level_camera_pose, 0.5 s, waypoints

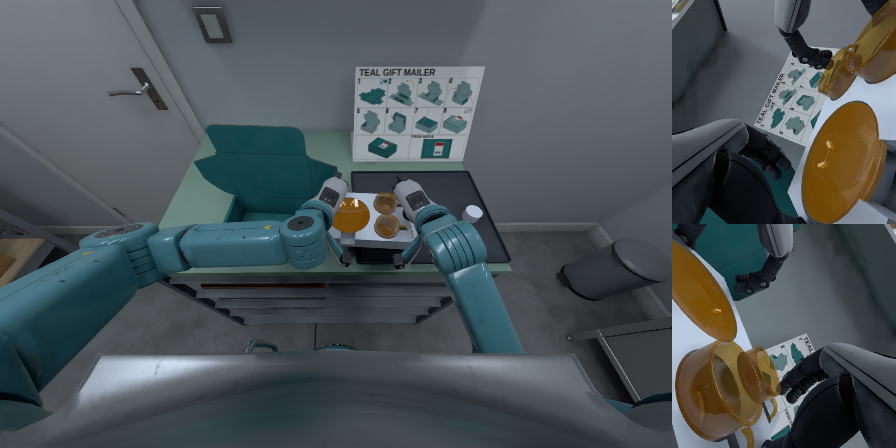R 167 426 350, 20 82 54, -37 -45 81, 53, tips 13 13 124, 21 80 126, 4 81 125. L -15 427 360, -13 82 56, -45 45 -77, 53, tips 13 -12 124, 21 -80 125, 4 -80 125. Base. Head 0 56. Camera 584, 0 83 56, 100 0 0
R542607337520582554463455581053t500500500i500500500m500500500 L496607340487582556455545423053t500500500i500500500m500500500 B500500500 E500500

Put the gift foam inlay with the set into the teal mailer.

R512607340519582554464455582037t513509499 L469607342487582556456545423038t513491500m500501500 E501499
